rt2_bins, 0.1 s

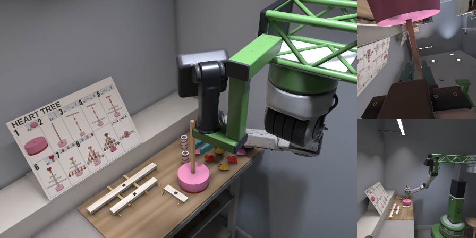R 686 -139 160, 16 99 -2, -99 16 1, 26. Base. Camera 169 640 962, 50 -64 -58, -81 -59 -4

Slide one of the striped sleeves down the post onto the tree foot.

0 130 123 124 118 131 119 139 128 128 128
